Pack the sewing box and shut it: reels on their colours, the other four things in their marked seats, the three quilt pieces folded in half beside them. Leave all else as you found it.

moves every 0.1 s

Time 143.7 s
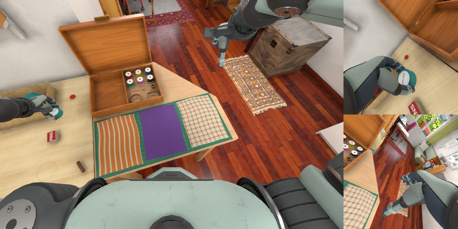C562 R541575345500600500499500600080t513490603i518589604m503590605r489590602e591515276 L382626321500600500536499407043t513494604i520439605m505437605r491464547e379570233 E500562

L545498520501517500500
L545499520500517500500
L545499520500517500500
L545499520500517499500
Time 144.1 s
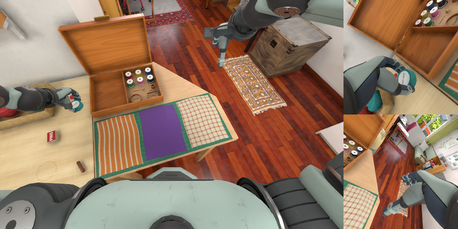C562 R541575345500600500499500600080t513490603i518589604m503590605r489590602e591514276 L404626331500600499508500400043t513494604i520439605m505437605r491464547e379570245 E500562

L544499519501517499500
L542499518501517500500
Re499500500 L538500516500517500500e507505530
L538500515500515500500
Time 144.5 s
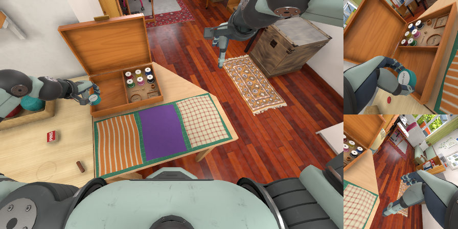C562 R541574345500600500499500600080t513490603i518589604m503590605r489590602e591514276 L421626339500600500483500402043t513494604i520439605m505437605r491464547e381571257 E500562

L541501515500512500500
L545501516501510500500
L547502515500510500500
L548503514500511500500t502482498
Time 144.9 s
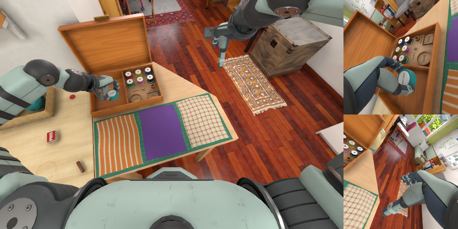C562 R541574345500600500499500600080t513490603i518589604m503590605r489590602e591514276 L440627347500600500467500406043t513494604i520439605m505437605r491464547e386572272 E500562

L549504514500511500500
L545505512501510499500e523507531
L536508509501508499500e520510524
L524513506500505500500
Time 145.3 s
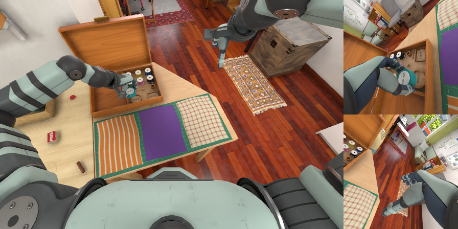C562 R541575345500600500499500600080t513490603i518589604m503590605r489590602e590514276 L457631352500600500454500411043t514494604i520438605m505437605r491464547e395575285 E500562

L511516502
L503513499
hold
hold
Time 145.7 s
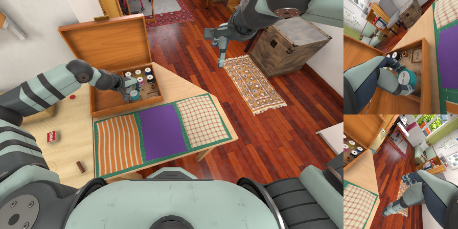C562 R541575345500600500499500600080t513490603i518589604m503590605r489590602e591514276 L459635352500600500454500411043t514494604i520438605m505437605r491464547e397577287 E500562

L500499499
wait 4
L500500499
hold
hold
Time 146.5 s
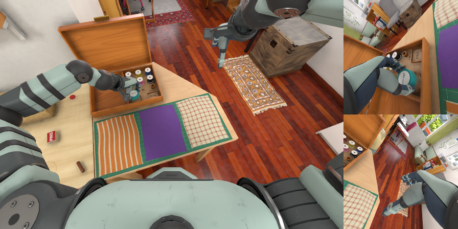C562 R541575345500600500499500600080t513490603i518589604m503590605r489590602e591514276 L459635352500600500454500411043t514494604i520438605m505437605r491464547e397577287 E500562

hold
L499501500
L499504501
L499507500
L500509499
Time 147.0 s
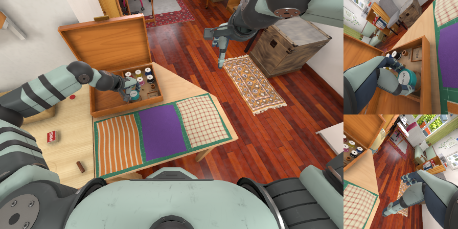C562 R541575345500600500499500600080t513490603i518589604m503590605r489590602e591514276 L458637353500600500454500411043t514494604i520438605m505437605r491464547e397578287 E500562

L500509499
L501508499
L501506499t500482498
L500504499
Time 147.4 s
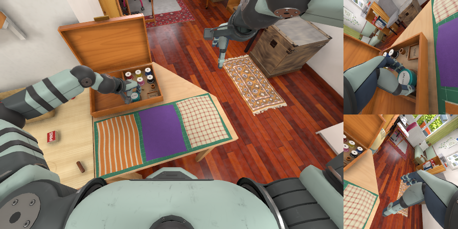C562 R541575345500600500499500600080t513490603i518589604m503590605r489590602e591514276 L458641353500600500454500411043t514494604i520438605m505437605r491464547e397579287 E500562

hold
hold
hold
L502499500
hold
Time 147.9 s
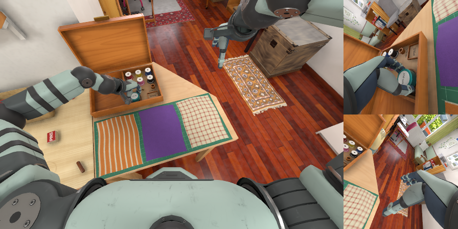C562 R541575345500600500499500600080t513490603i518589604m503590605r489590602e591514276 L459642353500600500454500411043t513493604i520438605m505437605r491464547e397580287 E500562

L502500499
L501501499
L500502499
L500502499
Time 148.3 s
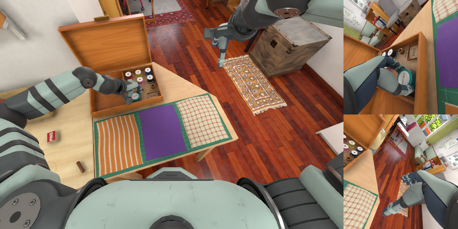C562 R541575345500600500499500600080t513490603i518589604m503590605r489590602e591514276 L459642353500600500454500411043t513493604i520438605m505437605r491464547e397580287 E500562

L500502499
hold
L501500499
hold
hold
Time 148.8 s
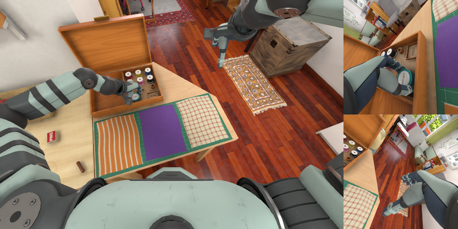C562 R541575345500600500499500600080t513490603i518589604m503590605r489590602e591514276 L459643353500600500454500411043t513493604i520438605m505437605r491464547e397580287 E500562

L500499499
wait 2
L500500499
hold
L500501499
hold
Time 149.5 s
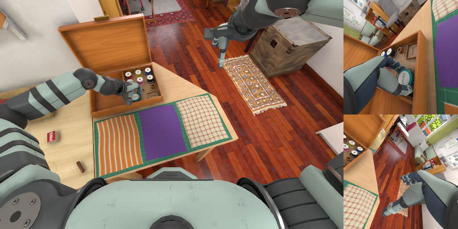C562 R541575345500600500499500600080t513490603i518589604m503590605r489590602e591514276 L459644353500600500454500411043t513493604i520438605m505437605r491464547e397580287 E500562

L501500499
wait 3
Lt501491499i499505499m500504499
Lt500501500i500501500m500501500
Li500499500m500499500
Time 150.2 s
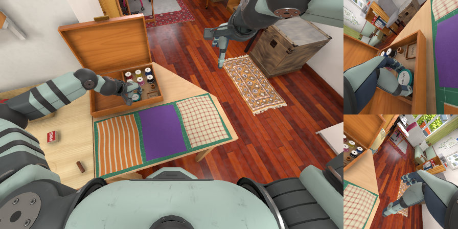C562 R541575345500600500499500600080t513490603i518589604m503590605r489590602e591514276 L459644353500600500454500411045t513495604i520438605m505437605r491464547e397580287 E500562

Li500499500
Lt500499500i500499500m500498500
Lt500501500i500499500
Lt500504500i500494500m500495500
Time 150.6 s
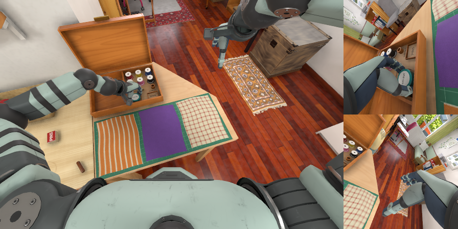C562 R541575345500600500499500600080t513490603i518589604m503590605r489590602e591514276 L459644353500600500454500411048t513496604i520436605m505435605r491464547e397580287 E500562

Lt500507500i500487500m500489500r500501504
Lt500505500r500502506
Lt500501500r500502507
hold
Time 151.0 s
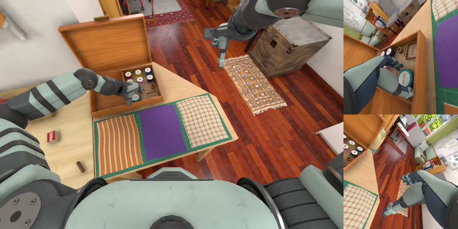C562 R541575345500600500499500600080t513490603i518589604m503590605r489590602e591514276 L459644353500600500454500411064t513501604i520424605m505424605r491466552e397580287 E500562

Lt500498500r500500503
Lt500498500
Lt500498500
Lt500498500
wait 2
L500497499
L500494499
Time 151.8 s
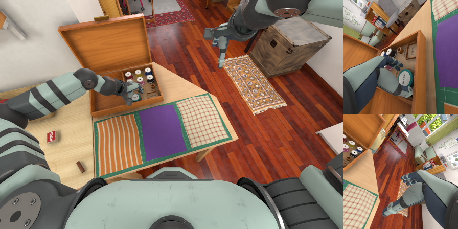C562 R541575345500600500499500600080t513490603i518589604m503590605r489590602e591514276 L459644353500600500454500411062t513498604i520424605m505424605r491466555e397580287 E500562

L500490499
L500488500
L500487500
L501486499
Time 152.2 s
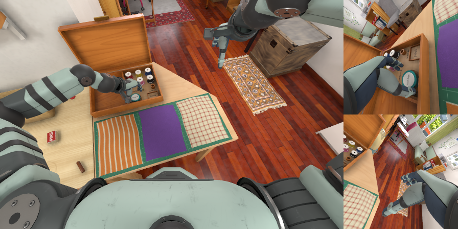C562 R541575345500600500499500600080t513490603i518589604m503590605r489590602e591514276 L459639353500600500454500411062t513498604i520424605m505424605r491466555e397578287 E500562

L501487499
L501489499e500499501
L500492499
L500494499
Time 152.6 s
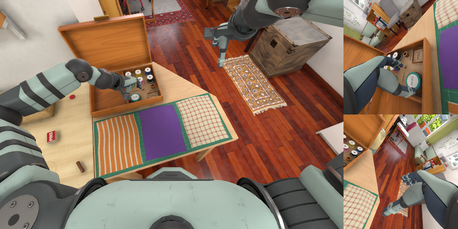C562 R541574345500600500499500600080t513490603i518589604m503590605r489590602e590514276 L459634353500600500454500411062t513498604i520424605m505424605r491466555e397576287 E500562

hold
hold
hold
L492497496500498500500t500496500i500504500m500504500
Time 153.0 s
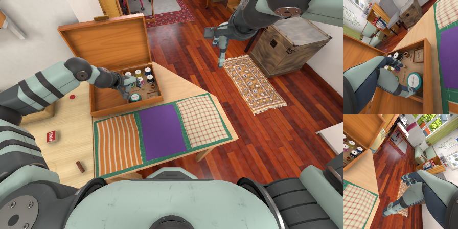C562 R541574345500600500499500600080t513490603i518589604m503590605r489590602e590514276 L459634353500600500454500411062t513498604i520424605m505424605r491466555e397576288 E500562

L481494492500495500500t500492500i500507500m500507500
L469490488501492500500t500489500i500510500m500510500
L461488485500490500500t500496500i500502500m500501500
L458490483500490500500t500491500i499504500m500504500r500500499
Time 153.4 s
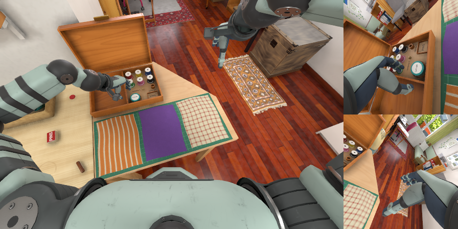C562 R541574345500600500499500600080t513490603i518589604m503590605r489590602e591514276 L447630349500600500464500407045t513489604i520432605m505432605r491466555e390573279 E500562

L458493482500489500500t500499500i500502500m500502500r500500501
L459495481500487500500i500501500m500501500
L460497481500485501500t500493499i500505500m500504500r500500499
L458499480500484501500t500499500i500501500m500501500r501500500
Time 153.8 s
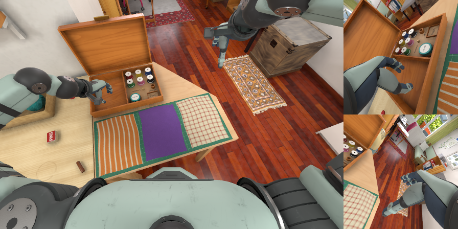C562 R541574345500600500499500600080t513490603i518589604m503590605r489590602e591514276 L429628341500600500482500402040t513486604i520434605m505433605r491466555e383571264 E500562

L455499478500484500500t500498500i500502500m500501500
L454499477500484500500t500503500m500500501r500500501
L454499477500485500500t500502500m500501500
L455499477499485500500m500501500
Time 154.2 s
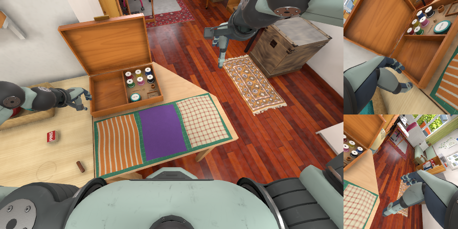C562 R541574345500600500499500600080t513490603i518589604m503590605r489590602e591514276 L409628331500600501506501400038t513486604i520436605m505435605r492466556e379571247 E500562

L456500476499484500500
L457500473500484501500e500497467
L457499471500485501500e502494466
L459499469500485501500
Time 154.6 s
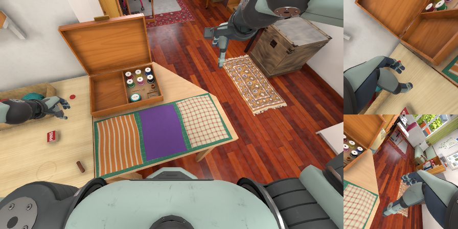C562 R541575345500600500499500600080t513490603i518589604m503590605r489590602e591514276 L389628320500600500529500404038t513486604i520436605m505435605r491466556e379569232 E500562

L461500468500484500500
L463500466500485500500
L464500463500486500500
L466500461500487501500
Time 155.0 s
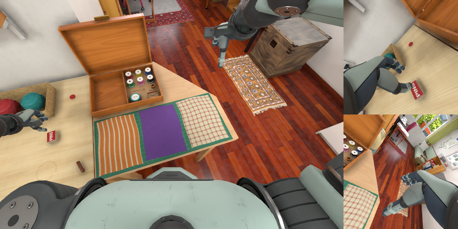C562 R541574345500600500499500600080t513490603i518589604m503590605r489590602e591514276 L373629305500600500550500413038t513486604i520436605m505435605r491466556e382568217 E500562

L468501459500488501500
L471501458500489500500
L473501456500489500500
L474501455500489500500
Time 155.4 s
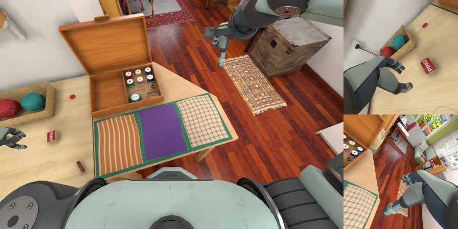C562 R541574345500600500499500600080t513490603i518589604m503590605r489590602e591514276 L361630289500600500562500422038t513486604i520436605m505435605r491466556e388567203 E500562

L476501454500488500500
L477501454500488500500
L477501455500489501500
L477502454500489501500
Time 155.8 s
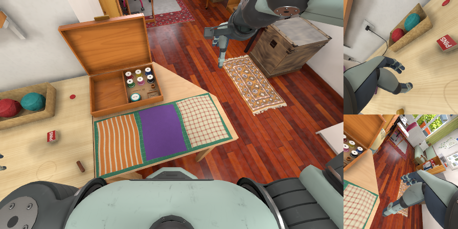C562 R541574345500600500499500600080t513490603i518589604m503590605r489590602e591514277 L350630270500600500575500434038t513486604i520436605m505435605r491466556e396567191 E500562

L477502454500489500500
L477501454500488500500
L478503456500488500500
L483510466500492500500
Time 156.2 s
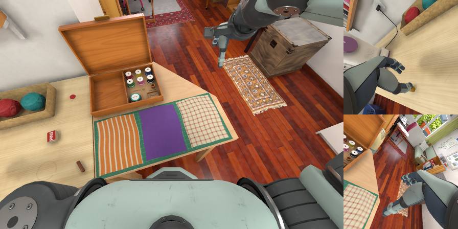C562 R541574345500600500499500600080t513490603i518589604m503590605r489590602e591514277 L339632248500600500586500450038t513486604i520436605m505435605r491466556e403567184 E500562

L489517477500496501500
L495519488500498501500
L499517496
L501509500
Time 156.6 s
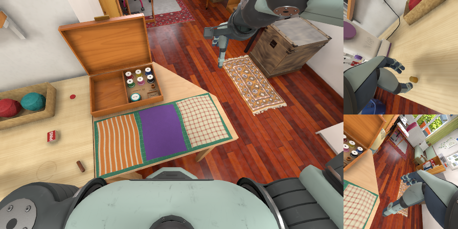C562 R541574345500600500499500600080t513490603i518589604m503590605r489590602e591514277 L336640242500600500588500453038t513486604i520436605m505435605r491466556e404570183 E500562

hold
hold
hold
hold
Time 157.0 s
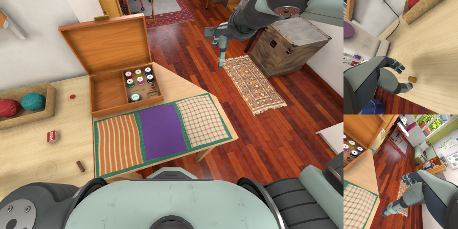C562 R541574345500600500499500600080t513490603i518589604m503590605r489590602e591514277 L336641242500600500588500453038t513486604i520436605m505435605r491466556e404571183 E500562

L501508499
L501516499
L500519500
L500517500500499500500
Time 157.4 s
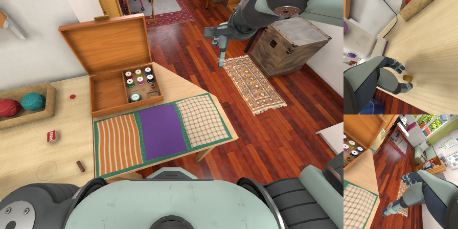C562 R541574345500600500499500600080t513490603i518589604m503590605r489590602e591514277 L336646242500600500588500453038t513486604i520436605m505435605r491466556e404573184 E500562

L501510499e497499503
L501503499e498497502
hold
hold
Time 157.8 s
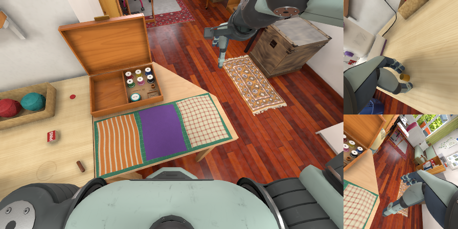C562 R541575345500600500499500600080t513490603i518589604m503590605r489590602e591514277 L336649242500600500589500454038t513486604i520436605m505435605r491466556e403573184 E500562

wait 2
Lt500497500i500504500m500503500
Lt500495500i500505500m500505500
Li500505500
Lt500496500i500505500m500505500
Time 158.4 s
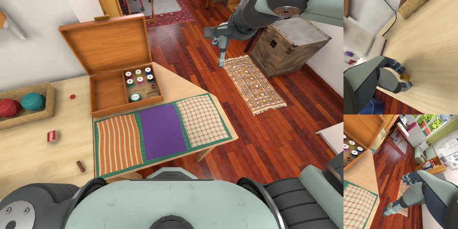C562 R541574345500600500499500600080t513490603i518589604m503590605r489590602e591514277 L336649242500600500589500454030t513482604i520440605m505440605r491466556e403573184 E500562

Lt500497500i500505500m500505500
Lt500497500i500505500m500505500
Lt500496500i500505500m500505500
Li500505500m500505500
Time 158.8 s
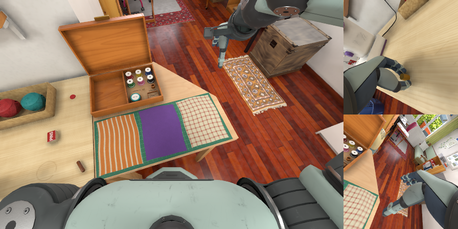C562 R541574345500600500499500600080t513490603i518589604m503590605r489590602e591514277 L336649242500600500589500454020t513479604i520446605m505445605r491466556e403573184 E500562

Lt500496500i500505500m500505500
Lt500496500i500506500m500505500
Lt500496500i500506500m500505500
Lt500499500i500502500m500501500
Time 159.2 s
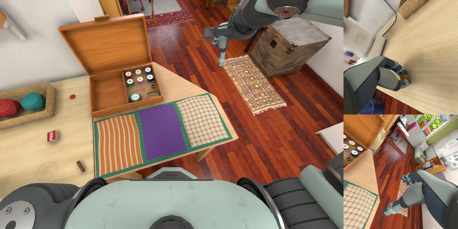C562 R541574345500600500499500600080t513490603i518589604m503590605r489590602e591514277 L336649242500600500589500454013t513476605i520452606m505450606r491466556e403573184 E500562

Lt500495499i499502499m500502499r500500499
Lt500490497i499503498m500504497r500500497
Lt501487496i499505498m500505497
hold
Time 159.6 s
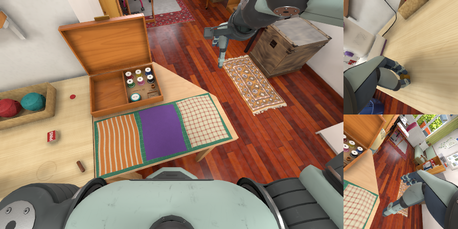C562 R541574345500600500499500600080t513490603i518589604m503590605r489590602e591514277 L336649242500600500589500454011t513475604i520452605m505450605r491466553e403573184 E500562

Li499506498m500507498r500500498
Lt500491498i499505499m500507498r500500498
Lt500493498i499504499m500506498r500500498
Lr500500498
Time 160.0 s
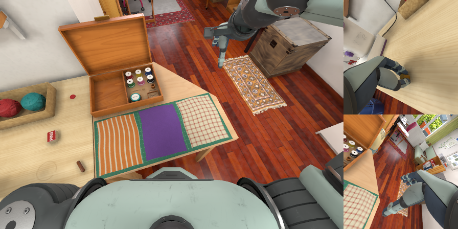C562 R541574345500600500499500600080t513490603i518589604m503590605r489590602e591514277 L336649242500600500589500454010t513475604i520453606m506450606r491466551e403573184 E500562

Lt500492498r500500498
Li499503499r500499498
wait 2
Lt501491498r500499499
hold
L501495499
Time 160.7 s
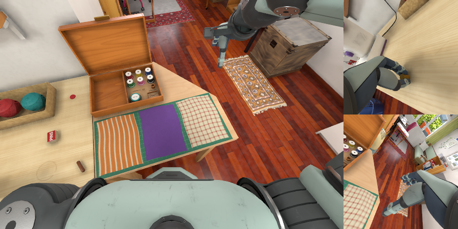C562 R541574345500600500499500600080t513490603i518589604m503590605r489590602e591514277 L336649242500600500589500454011t513475604i520453606m506450606r491464548e403573184 E500562

L501486499
L502475501
L504464505
L508464513500502500500
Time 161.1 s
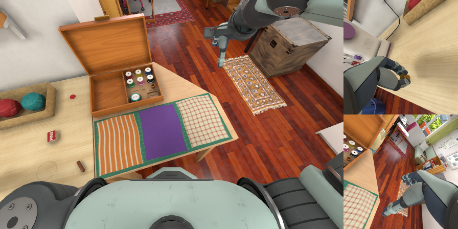C562 R541574345500600500499500600080t513490603i518589604m503590605r489590602e591514277 L337637243500600500589500454011t513475604i520453606m506450606r491464548e404568184 E500562

L514475525500507499500e494491506
L519486536500510499500
L522493541500511500500
L524496543500511500500
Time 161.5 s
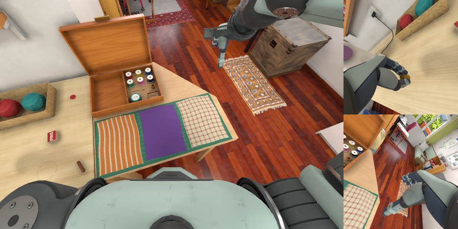C562 R541575345500600500499500600080t513490603i518589604m503590605r489590602e591514277 L345632259500600500581500441011t513475604i520453606m506450606r491464548e400565187 E500562

L524496544500511500500
L524496544500511500500
L524496543500511500500
L524496543500511500500
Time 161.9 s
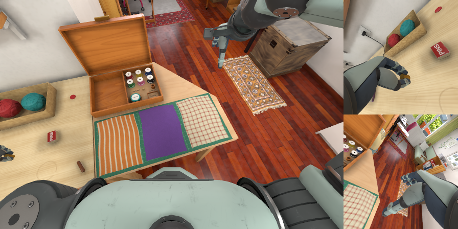C562 R541575345500600500499500600080t513490603i518589604m503590605r489590602e591514277 L355631279500600499570500429011t513475604i520453606m506450606r491464548e392565196 E500562

L525497543500511500500
L526496542501511500500
L528496541501511500500
L529497540500511500500
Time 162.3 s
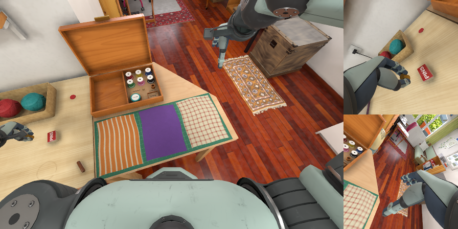C562 R541575345500600500499500600080t513490603i518589604m503590605r489590602e591514277 L366630297500600500557500418011t513475604i520453606m506450606r491464548e385566209 E500562

L531497539500512500500
L532497538500512500500
L534497537500512500500
L535497535501513500500
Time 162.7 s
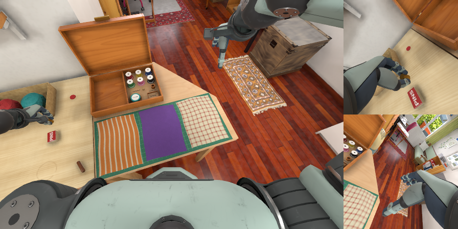C562 R541575345500600500499500600080t513490603i518589604m503590605r489590602e591514276 L379629314500600499541500409011t513475604i520453606m506450606r491464548e380568224 E500562

L536498533500514500500
L538498532500514500500
L540498531501514500500
L540498530501514500500
